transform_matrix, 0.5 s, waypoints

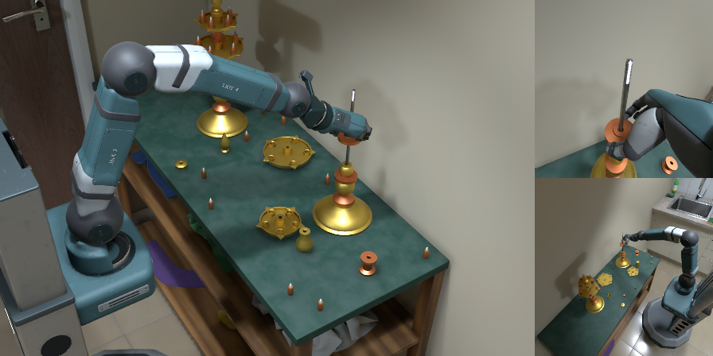R 662 -58 257, 40 39 -83, 70 -71 0, 32, tips 16 14 124, 15 78 125, 6 45 63. Base. Camera -199 -1091 1253, 40 65 -65, 85 -52 0
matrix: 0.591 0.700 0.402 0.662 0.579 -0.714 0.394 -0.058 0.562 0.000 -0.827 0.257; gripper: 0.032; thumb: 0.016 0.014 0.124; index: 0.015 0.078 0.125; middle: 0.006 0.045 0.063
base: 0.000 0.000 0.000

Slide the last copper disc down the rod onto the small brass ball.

matrix: 0.592 0.698 0.403 0.661 0.578 -0.716 0.392 -0.058 0.562 0.001 -0.827 0.187; gripper: 0.017; thumb: 0.017 0.036 0.120; index: 0.018 0.057 0.121
